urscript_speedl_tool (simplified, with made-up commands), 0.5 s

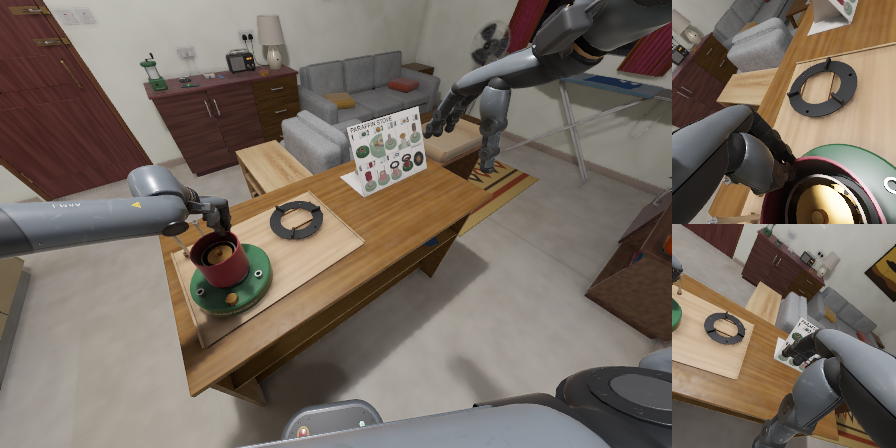R 195 174 336, 0 100 0, -36 0 93, 96, tips 17 -13 122, 29 106 123, 6 107 125, -18 107 121. L -315 472 420, 1 99 -12, -11 -12 -99, 0, tips 16 -38 123, 24 -50 125, 6 -49 124, -14 -43 56. Camera 660, 0 73 68, 100 0 0

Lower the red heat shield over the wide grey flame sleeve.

right: speedl(in_tool([0.000, 0.000, 0.000, 0.00, 0.00, 0.00]), a=5)
right: rq_move(0)
right: set_thumb([0.000, 0.000, 0.000])
right: set_index([0.000, 0.000, 0.000])
right: set_middle([0.000, 0.000, 0.000])
right: set_ring([0.000, 0.000, 0.000])
left: speedl(in_tool([0.000, -0.002, 0.012, 0.00, 0.00, 0.00]), a=5)
left: rq_move(255)
left: set_thumb([0.002, -0.001, -0.001])
left: set_index([0.000, 0.000, 0.000])
left: set_middle([0.000, -0.003, 0.000])
left: set_ring([0.000, 0.000, 0.000])
